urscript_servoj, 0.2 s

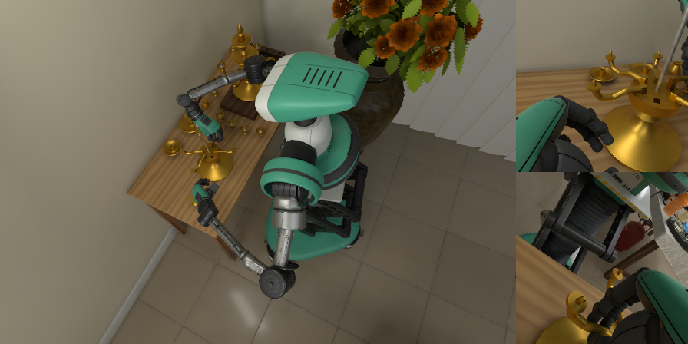R joints 81 23 -72 76 111 -106 -107, 453 -44 867, -4 9 -100, -95 29 6, 5, tips 14 36 124, 24 55 126, 6 56 125, -10 42 56, -22 42 51. L joints -9 61 1 127 85 -41 20, 412 164 836, -12 -67 -73, -97 22 -4, 24, tips 14 -27 124, 24 -66 125, 7 -66 125, -10 -40 66, -22 -40 60. Torso joints 201. Base. Camera -24 602 2022, 20 -41 -89, -96 -27 -9
servoj([1.4208, 0.3990, -1.2518, 1.3253, 1.9328, -1.8531, -1.8670]) # right
rq_move(241) # right
set_thumb([0.014, 0.036, 0.124]) # right
set_index([0.024, 0.055, 0.126]) # right
set_middle([0.006, 0.056, 0.125]) # right
set_ring([-0.010, 0.042, 0.056]) # right
set_little([-0.022, 0.042, 0.051]) # right
servoj([-0.1570, 1.0719, 0.0204, 2.2160, 1.4886, -0.7159, 0.3422]) # left
rq_move(192) # left
set_thumb([0.014, -0.027, 0.124]) # left
set_index([0.024, -0.066, 0.125]) # left
set_middle([0.007, -0.066, 0.125]) # left
set_ring([-0.010, -0.040, 0.066]) # left
set_little([-0.022, -0.040, 0.060]) # left
set_torso([0.201])
set_base([0.000, 0.000, 0.0000])

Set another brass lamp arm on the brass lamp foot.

servoj([1.4165, 0.4012, -1.2531, 1.3281, 1.9298, -1.8501, -1.8682]) # right
rq_move(255) # right
set_thumb([0.017, 0.055, 0.117]) # right
set_index([0.022, 0.044, 0.121]) # right
set_middle([0.006, 0.047, 0.121]) # right
set_ring([-0.010, 0.043, 0.056]) # right
set_little([-0.022, 0.042, 0.050]) # right
rq_move(191) # left
set_index([0.024, -0.067, 0.125]) # left
set_base([0.000, 0.000, 0.0001])
